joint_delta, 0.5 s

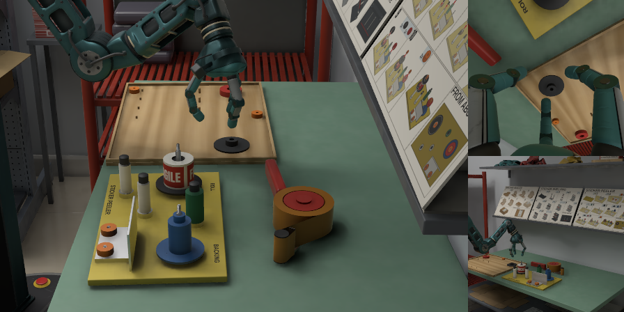R joints -15 25 104 -32 -100 -141, 522 61 117, 0 0 -100, -79 61 0, 67, tips 0 -42 152, 36 21 153, -36 21 152. Torso joints 673. Base. Camera 1012 -1202 688, -31 84 -44, 94 35 1

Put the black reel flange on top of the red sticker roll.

R396498380464555643501t500500500i500500500m500501500 B500500500
